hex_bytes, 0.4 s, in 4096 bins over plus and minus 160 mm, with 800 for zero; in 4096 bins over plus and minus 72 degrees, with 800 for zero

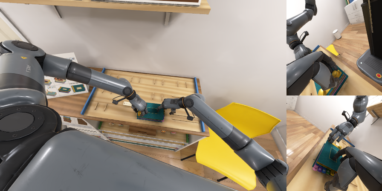R 142 648 312, -15 99 5, -94 -15 30, 47, tips 17 3 123, 27 89 125, 6 44 75, -13 40 67. L -26 636 296, -2 100 -1, -89 -1 46, 24, tips 17 -27 124, 25 -67 125, 6 -67 124, -13 -41 66. Base. Head 19 56. Camera 707, 0 83 56, 100 0 0

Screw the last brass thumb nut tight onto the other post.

8008008008008008008798008008008008008008008008008008008008037FA80680A806580C09800800800800800800800800800800800800800800800800800
